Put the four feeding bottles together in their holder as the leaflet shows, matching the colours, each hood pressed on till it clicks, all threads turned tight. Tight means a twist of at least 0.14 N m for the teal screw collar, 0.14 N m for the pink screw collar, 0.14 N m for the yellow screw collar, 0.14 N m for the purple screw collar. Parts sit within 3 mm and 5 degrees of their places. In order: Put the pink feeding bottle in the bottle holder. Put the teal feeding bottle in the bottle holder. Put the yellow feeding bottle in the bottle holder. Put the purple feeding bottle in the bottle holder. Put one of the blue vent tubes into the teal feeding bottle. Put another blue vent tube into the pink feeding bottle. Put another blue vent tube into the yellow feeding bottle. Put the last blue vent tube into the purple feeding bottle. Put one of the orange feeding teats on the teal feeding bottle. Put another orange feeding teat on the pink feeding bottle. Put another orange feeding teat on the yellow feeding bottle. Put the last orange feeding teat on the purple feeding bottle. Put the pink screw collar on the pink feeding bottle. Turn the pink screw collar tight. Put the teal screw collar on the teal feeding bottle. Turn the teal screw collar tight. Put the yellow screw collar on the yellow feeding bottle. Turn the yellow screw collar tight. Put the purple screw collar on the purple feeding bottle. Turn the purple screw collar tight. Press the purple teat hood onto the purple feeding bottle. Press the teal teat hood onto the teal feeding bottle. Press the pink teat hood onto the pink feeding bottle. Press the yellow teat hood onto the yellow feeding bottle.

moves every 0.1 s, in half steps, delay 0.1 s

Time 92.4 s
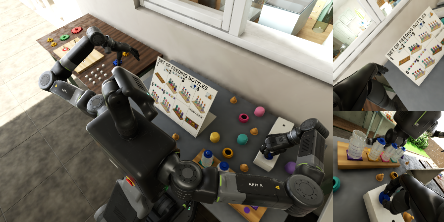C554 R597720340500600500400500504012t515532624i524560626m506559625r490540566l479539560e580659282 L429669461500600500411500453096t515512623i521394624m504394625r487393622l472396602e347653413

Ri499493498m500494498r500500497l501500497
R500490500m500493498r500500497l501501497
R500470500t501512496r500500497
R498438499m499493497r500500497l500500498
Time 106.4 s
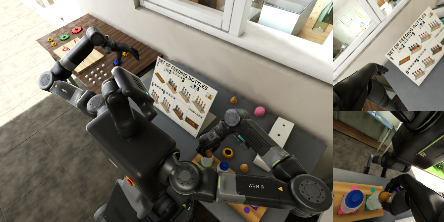C554 R525702338500600500405500470024t515527625i524566625m506566626r490541564l478539558e580651280 L429669461501600500411500453096t515512623i521394624m504394625r487393622l472396602e347653413

Ri500499500
Rr500500501
Rt500502500m500499500
Rt500504500m500498500r500500499
Rr500500498l501500499
Rt500502500m500499500r500500499l500500499
Rt500499500i500499500m500501500r500500501l500500501
Rt500499500i500501500l500500501
Rt500498500i500502500m500502500
Rt500497500i500503500m500503500
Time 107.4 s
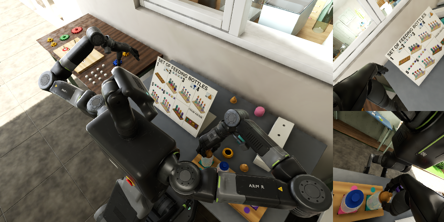C554 R525702338500600501405501470026t515526625i524567626m506567625r490541565l478539558e580651280 L429669461501600500411500453096t515512623i521394624m504394625r487393622l472396602e347653413

Ri500503500m500504500
Rt500492500i500509500m500509500
R500500500t500492500i500509500m500509500r500500501l500500501
R500484500500504500500
R502464501500508500500
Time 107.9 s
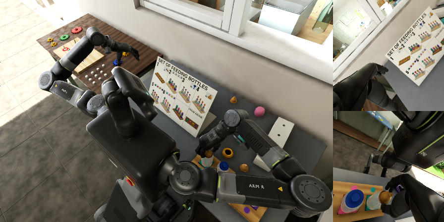C554 R525702338500600501405501470042t515519625i524576626m507575625r490541565l478539559e580651280 L429669461500600500411500453096t515512623i521394624m504394625r487393622l472396602e347653413

R514444519500518500500e497472496
R529436543499526502500e500466504
R548456574499536502500e501472523
R563488601500544500500e504488539
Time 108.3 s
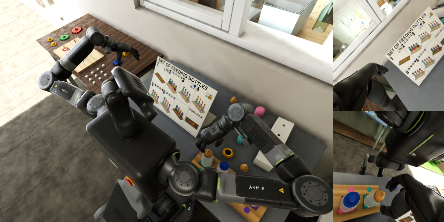C554 R528692342500600500402500481047t515516625i524578626m507578625r490541566l478539559e579647280 L429669461500600500411501453096t515512623i521394624m504394625r487393622l472396602e347653413

R574510616500554500500e505498546
R577518617500562500500e503496545
R577518617500572500500
R575516617501578498500
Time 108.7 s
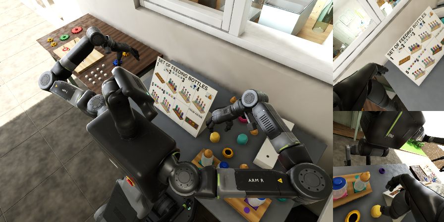C554 R541691363500600500401500516047t515516625i524578626m507578625r490541566l478539559e580646288 L429669461500600500411500453096t515512623i521394624m504394625r487393622l472396602e347653413

R573516617501584498500
R569516615501588498500e498486542
R567518614501590498500e495476543
R565518615502590496500e492472552
